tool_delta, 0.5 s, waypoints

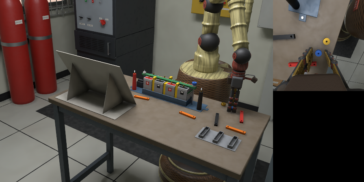R 523 692 1324, -1 100 0, 33 0 95, 45. Base. Camera 713, 1 42 91, 100 -2 0

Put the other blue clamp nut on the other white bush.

R500500496500500500465 B500500500
